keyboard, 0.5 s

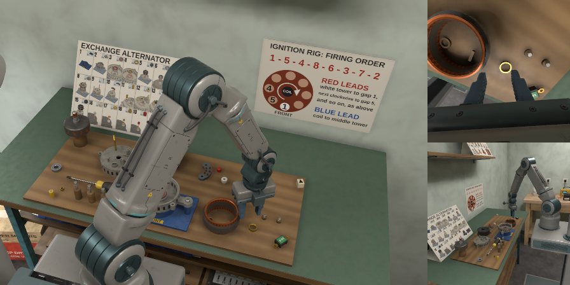R 149 1004 824, -1 100 -1, 95 1 31, 40. Base. Camera 1087, 3 67 74, 100 -4 0

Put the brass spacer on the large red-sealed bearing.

> d12 f30 s2 q1
